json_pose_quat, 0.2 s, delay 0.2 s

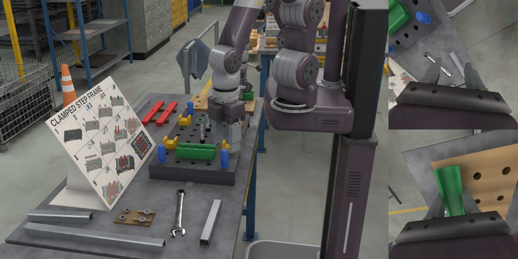R 286 -447 22, 0 0 -100, 0 100 0, 42. L 229 377 172, 0 -1 -100, -75 66 0, 55. Base. Camera 87 1341 643, 21 -89 -40, -98 -21 -3
{"right": {"position": [0.286, -0.447, 0.022], "rotation": [0.001, 0.002, 1.000, 0.001], "gripper": 0.042}, "left": {"position": [0.229, 0.377, 0.172], "rotation": [0.003, 0.410, -0.912, 0.002], "gripper": 0.055}, "base": [0.000, 0.000, 0.000]}

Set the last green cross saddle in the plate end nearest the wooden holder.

{"right": {"position": [0.286, -0.447, 0.051], "rotation": [0.001, 0.003, 1.000, 0.001], "gripper": 0.032}, "left": {"position": [0.230, 0.377, 0.172]}}
